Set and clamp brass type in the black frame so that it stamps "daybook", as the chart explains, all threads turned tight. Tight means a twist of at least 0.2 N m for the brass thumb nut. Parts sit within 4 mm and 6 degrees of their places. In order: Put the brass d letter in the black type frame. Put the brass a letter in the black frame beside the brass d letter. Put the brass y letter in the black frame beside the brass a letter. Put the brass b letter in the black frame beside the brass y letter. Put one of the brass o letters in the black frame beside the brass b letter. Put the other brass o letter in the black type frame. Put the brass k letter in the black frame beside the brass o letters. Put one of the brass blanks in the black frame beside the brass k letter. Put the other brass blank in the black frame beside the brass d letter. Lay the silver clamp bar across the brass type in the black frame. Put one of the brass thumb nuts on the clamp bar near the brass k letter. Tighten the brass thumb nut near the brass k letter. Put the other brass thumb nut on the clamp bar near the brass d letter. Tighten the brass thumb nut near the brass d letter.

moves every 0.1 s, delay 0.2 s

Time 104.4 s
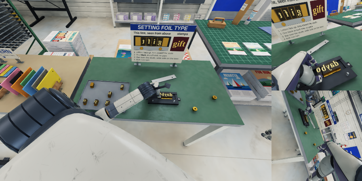C554 R630610264534591526459490591096t515488623i521606624m504606625r487607622l472604602e604598159 L539651355545589498495500400018t515477624i515433625m507455563r490457556l478458550e443630295 E537554

L501504500
L502503500
L501502500
L501502500
hold
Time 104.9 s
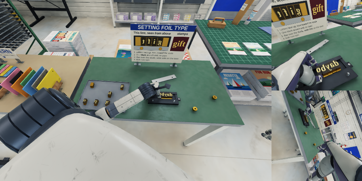C554 R630610264534591526459490591096t515488623i521606624m504606625r487607622l472604602e604598159 L540652355545589498495500400018t515477624i515433625m507455563r490457556l478458550e443630296 E537554

hold
L500500500t502487497i502512497
Lt501496499i501504499
Lt500501500i500499500
Lt500503500i500497500
Lt500505500i500495500
Lt500507500i500490500m500501505r500502504l500502504
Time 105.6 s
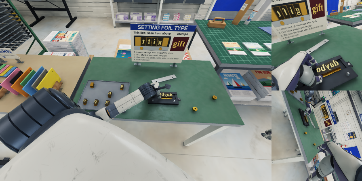C554 R630610264534591526459490591096t515488623i521606624m504606625r487607622l472604602e604598159 L540653355545589498495500400021t515479624i515431625m507455563r490457556l478458550e443630295 E537554

Lt500504500i500493500m500502507l500501503
Lm500501508r500502507l501502506
L500499500m500500506l501501502
L500493500m499500505l501502503
L500484500r500500502l501501503
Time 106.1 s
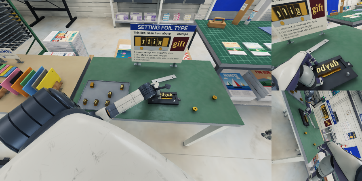C554 R630610264534591526459490591096t515488623i521606624m504606625r487607622l472604602e604598159 L540652355545589498495500400029t515484624i515423625m507456572r490459563l478461556e443630295 E537554

L500474500r500500502
L500468500r500500502
L500464500
L500466500500501500500r500501501l500499501
L500469500
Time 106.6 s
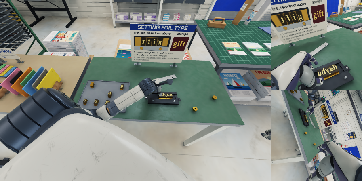C554 R630610264534591526459490591096t515488623i521606624m504606625r487607622l472604602e604598159 L540639354545589498495500400029t515484624i515423625m506457574r490459565l479462559e446629299 E537554

L500476500
L500483500e504496510
L500489500
L500494500
hold
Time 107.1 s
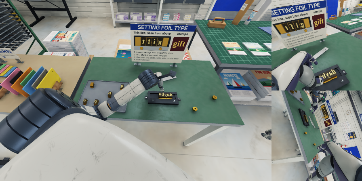C554 R630610264534591526459490591096t515488623i521606624m504606625r487607622l472604602e604598159 L540630355545589498494500400029t515484624i515423625m506457574r490460566l479461560e448628303 E537554

hold
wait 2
L497502500499500499500
L492504500497499499500
L486507499495499498500e491503490
L480509499494499498500e487505484
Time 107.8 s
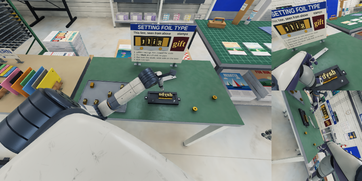C554 R630610264534591526459490591096t515488623i521606624m504606625r487607622l472604602e603598159 L538630354546589496494499400029t515484624i515423625m506457574r490460566l479461560e447628303 E537554

L473512498492499497500e483505480
L467514498491499497500e479504477
L461516498491499497500e476503474
L455517499491500497500e473502471
L448517498491499497500e471500468
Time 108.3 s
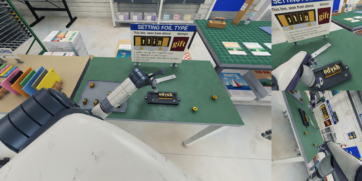C554 R630610264534591526459490591096t515488623i521606624m504606625r487607622l472604602e604598159 L525635353550585486496486401029t515484624i515423625m506457574r490460566l479461560e439630293 E537554

L442515497492499497500e469498465
L438511495493498496500e467494463
L434507494495498496500e465491462
L431502493497497497500e465487461
L428498493499497498500e466484461
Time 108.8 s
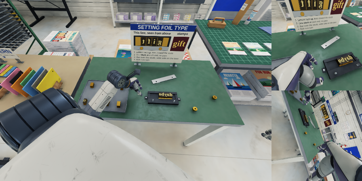C554 R630610264534591526459490591096t515488623i521606624m504606625r487607622l472604602e603598159 L501641351555580477496474403029t515484624i515423625m506457574r490460566l479461560e423628276 E537554

L427497493501499499500e469482463
L424499495503500501500e473481464
L423499496505501502500e477481467
L424497496507501503500e481481469
L426493494508501504500e483481471
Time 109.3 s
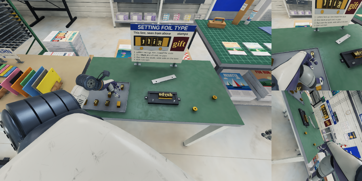C554 R630610264534591526459490591096t515488623i521606624m504606625r487607622l472604602e604598159 L465640348557579479498476403029t515484624i515423625m506457574r490460566l479461560e409619258 E537554

L430488493509501505500
L436485492509501505500
L443483492509500505500
L451483492508500505500
L459484493507500505500e492485485
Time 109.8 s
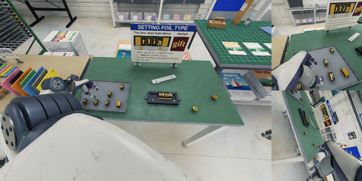C554 R630610264534591526459490591096t515488623i521606624m504606625r487607622l472604602e604598159 L428635345551586491498491400029t515484624i515423625m506457574r490460566l479461560e402610245 E537554

L468487494506500504500e492487488
L479490496504500503500e495491492
L489494498e498496496
Le499498499
L499500500500500500500
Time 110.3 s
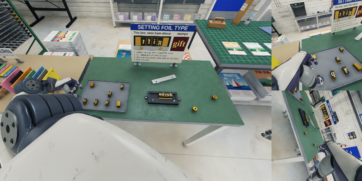C554 R630610264534591526459490591096t515488623i521606624m504606625r487607622l472604602e604598159 L414629343545589499498500400029t515484624i515423625m506457574r490460566l479461560e399605240 E537554

hold
hold
L500506500
L500513500
L500522500
L501527500
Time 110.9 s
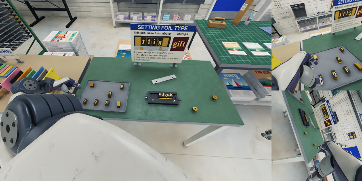C554 R630610264534591526459490591096t515488623i521606624m504606625r487607622l472604602e604598159 L413631343545589499498500400029t515484624i515423625m506457574r490460566l479461560e400606240 E537554

L501529500
L500527500
L500524500
L500519500
L500514500
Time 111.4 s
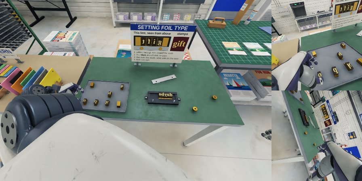C554 R630610264534591526459490591096t515488623i521606624m504606625r487607622l472604602e604598159 L413643343546589499498500400029t515484624i515423625m506457574r490460566l479461560e404610239 E537554

L500509500
hold
L500502500
hold
hold
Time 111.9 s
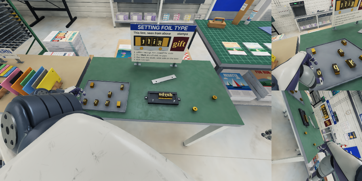C554 R630610264534591526459490591096t515488623i521606624m504606625r487607622l472604602e604598159 L414648343545589499498500400029t515484624i515423625m506457574r490460566l479461560e405611239 E537554

hold
L499507500
L499514500500501500500
L500517500
L500515500
L500510500
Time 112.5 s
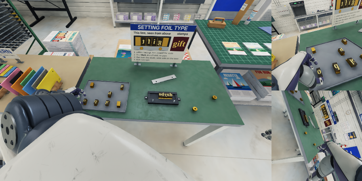C554 R630610264534591526459490591096t515488623i521606624m504606625r487607622l472604602e604598159 L413651343545589498497500400029t515484624i515423625m506457574r490460566l479461560e406612240 E537554

L500505499
hold
hold
hold
Lt500495500i500505500
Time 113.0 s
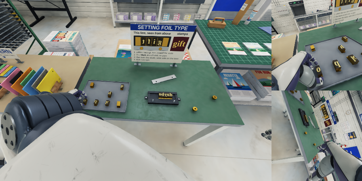C554 R630610264534591526459490591096t515488623i521606624m504606625r487607622l472604602e604598159 L413655343545589498497500400029t515484624i515423625m506457574r490460566l479461560e407613240 E537554

hold
Lt500495500i500505500
Lt500496500i500505500
Lt500496500i500505500
Lt500496500i500505500
Lt500496500i499500500
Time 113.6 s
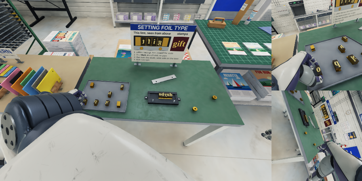C554 R630610264534591526459490591096t515488623i521606624m504606625r487607622l472604602e604598159 L413655343545589498497500400019t515477624i515430626m506457574r490460566l479461560e407613240 E537554

Lt500498499i500504499
Lt500491498i501510497m500500498r500499498l500500498
Lt501486496i502517495m501500497r500500497
L500499501t501484496i502517495r500500497l501500497
L500492500t501484496i502516496m500500497r500500497
L502484500m500500497r500500497l501499498
L509476501m500500497r500500497l500500498
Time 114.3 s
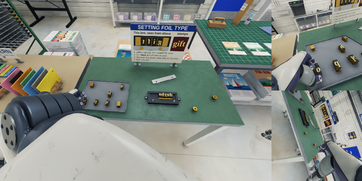C554 R630610264534591526459490591096t515488623i521606624m504606625r487607622l472604602e604598159 L413653343545589498497500400016t515476624i515432625m506457570r490460562l479461556e407612240 E537554

L520472502t502484496m500500497r500500497l500500498
L536474504497500501500
L551479506494500501500m500500497r500499497l500499498
L564485508493500501500
L571490508493501501500m500500497l500499498e507516528
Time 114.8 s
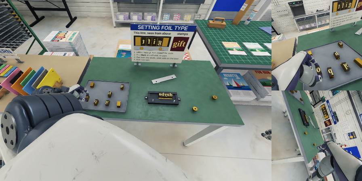C554 R630610264534591526459490591096t515488623i521606624m504606625r487607622l472604602e604598159 L429642345544589494497495400016t515476624i515432625m507457566r490460558l479460553e405611241 E537554

L574493508493501501500
L574494508494501501500m500499498r499499499l500499498
L574495508495500501500
L574496507496500501500
L574497507m500499500r500498499
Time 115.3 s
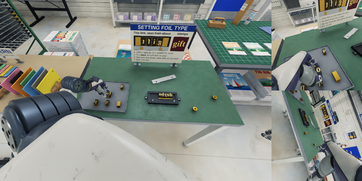C554 R630610264534591525459490591096t515488623i521606624m504606625r487607622l472604602e604598159 L465639348542589485497485401017t515476624i515432625m507456563r490458556l478458551e410620258 E537554

L574498507499501500500
L575499507501501499500
L573500506502501499500
L571501505503500499500
L567502505505500499500
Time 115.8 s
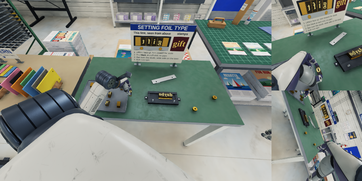C554 R630610264534591525459490591096t515488623i521606624m504606625r487607622l472604602e604598159 L497639351542589484496484401017t515476624i515432625m507455563r490457556l478458551e428630277 E537554

L562503505506501498500
L555504504507501498500e527503514
L546507503507500498500e518501511
L538510502507500498500e510500509
L527514501506500498500e505501503
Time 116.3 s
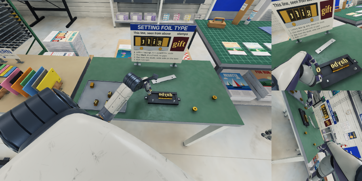C554 R630610264534591525459490591096t515488623i521606624m504606625r487607622l472604602e603598159 L528641354544590493495495400017t515476624i515432625m507455563r490457556l478458551e446633284 E537554

L517517500e497499503
L507515500502500499500e495499501
L502512500e495499499
hold
L500503500
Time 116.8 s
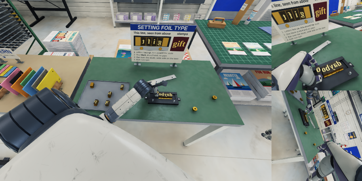C554 R630610264534591526459490591096t515488623i521606624m504606625r487607622l472604602e604598159 L534648354545589497495500400017t515476624i515432625m507455563r490457556l478458551e446633286 E537554

hold
hold
hold
L501504500
L502507499501499500500
L502507500
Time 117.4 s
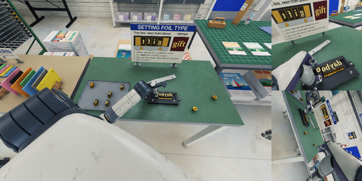C554 R630610264534591526459490591096t515488623i521606624m504606625r487607622l472604602e604598159 L534649354546589497495500400017t515476624i515432625m507455563r490457556l478458551e446633285 E537554

L501504502
L501503502
L501504501
L501504500
L502503500
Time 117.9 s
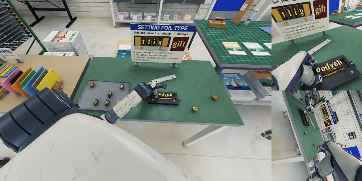C554 R630610264534591526459490591096t515488623i521606624m504606625r487607622l472604602e604598159 L535651355546589498495501400017t515476624i515432625m507455563r490457556l478458551e447633284 E537554

L501502500
L501501500
L500501500
hold
L500500500
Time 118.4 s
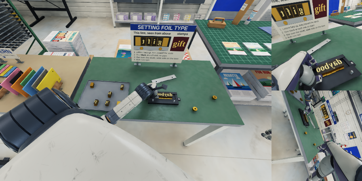C554 R630610264534591526459490591096t515488623i521606624m504606625r487607622l472604602e604598159 L536653355545589499495501400017t515476624i515432625m507455563r490457556l478458551e447633284 E537554

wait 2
Lt501492498i501508498
Lt500501500i500501500
Lt500502500i500498500
Lt500504500i500496500
Lt500506500i500492500m500501503r500501502l500501501
Lt500506500m500501507r500504504l501502505
Lt500503500m500502507r500501505l500501504
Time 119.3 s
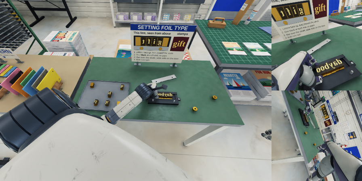C554 R630610264534591526459490591096t515488623i521606624m504606625r487607622l472604602e604598159 L536653355546589499495501400026t515482624i515426625m507455565r490458557l478459551e447633284 E537554

Lm500501507r500501503l501502504
L500496500m500500505r500499504l500501504
L499489500l501501504
L497481500500502500500r500499503l500499503
L492477499501506501500r500500502l500500502
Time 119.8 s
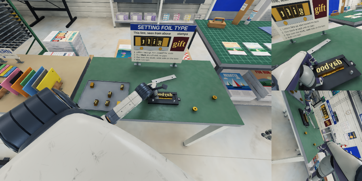C554 R630610264534591526459490591096t515488623i521606624m504606625r487607622l472604602e604598159 L536651354546589499496501400029t515483624i515423625m507456573r490459563l478461558e447633284 E537554

L488478499502514502500l500500501
L486484499503522503500r500501501
L486490499505530503500r500501501
L485494499507535504500
L485495499508538504500
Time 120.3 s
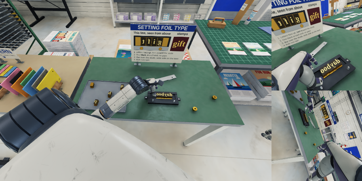C554 R630610264534591526459490591096t515488623i521606624m504606625r487607622l472604602e604598159 L530642354541591491469504405029t515483624i515423625m507456574r490459565l478461559e436629294 E537554

L485495498509539505500
L485496498510539505500
L485497497511538505500
L485497497511538505500
L485497496512538505500
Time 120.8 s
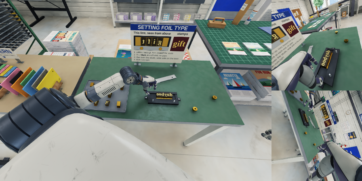C554 R630610264534591526459490591096t515488623i521606624m504606625r487607622l472604602e604598159 L522640352524596485418511444029t515483624i515423625m507456574r490460566l478461559e417612312 E537554

L484498496512538505500
L484499496512538505500
L483499496513538505500
L482499496513538505500
L481499495514538505500
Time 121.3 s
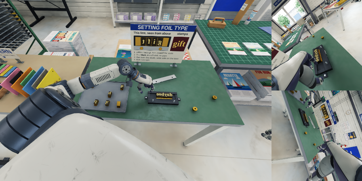C554 R630610264534591526459490591096t515488623i521606624m504606625r487607622l472604602e604598159 L513639350507600498401507512029t515483624i515423625m507456574r490460566l478461559e413599322 E537554

L480499495513538505500
L480499494513537505500
L478500494513537505500
L477500495513538505500
L475500494512538506500
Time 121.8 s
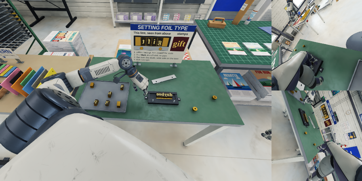C554 R630610264534591526459490591096t515488623i521606624m504606625r487607622l472604602e604598159 L504639349503599516423493563029t515483624i515423625m507456574r490460566l478461559e412593327 E537554

L474500495511538506500
L471501494510538506500
L467501494508539506500
L461500493507538507500
L454501492503533507500
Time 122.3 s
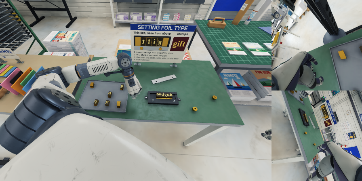C554 R630610264534591526459490591096t515488623i521606624m504606625r487607622l472604602e603598159 L491639346510595530477473594029t515483624i515423625m507456574r490460566l478461559e409586329 E537554

L446502491498523506500
L444503491493513506500
L447504493489505506500
L454506495486501506500
L461507496485500507500
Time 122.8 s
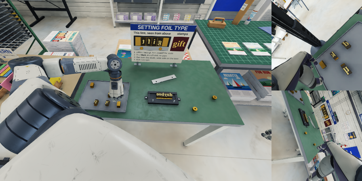C554 R630610264534591526459490591096t515488623i521606624m504606625r487607622l472604602e604598159 L466640342510597522514477596029t515483624i515423625m507456574r490460566l478461559e397569326 E537554

L470510497486500507500
L479514498488500506500
L488515498492500504500
L494512499
L499508500499500501500
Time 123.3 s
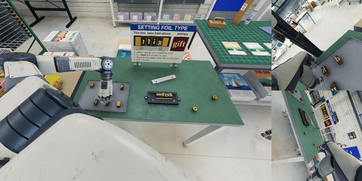C554 R630610264534591526459490591096t515488623i521606624m504606625r487607622l472604602e604598159 L452646340501600500515499599029t515483624i515423625m507456574r490460566l478461559e396569325 E537554

L500504500
hold
hold
L500509500
L501516500
L501519499
